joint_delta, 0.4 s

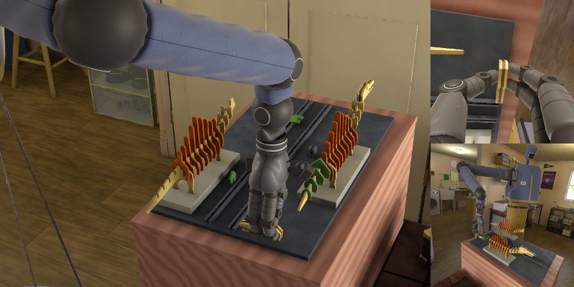R joints 96 64 -124 103 -66 -4 -101, 640 -537 52, -5 -4 -100, -66 -75 6, 8, tips 0 -16 176, 15 16 177, -15 14 178. Torso joints 842. Base. Camera 284 -1552 927, 20 82 -53, 96 -27 -5

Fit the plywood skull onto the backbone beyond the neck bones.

R542486541553427528682492t500524488i500482492m500480491 T499 B500500500
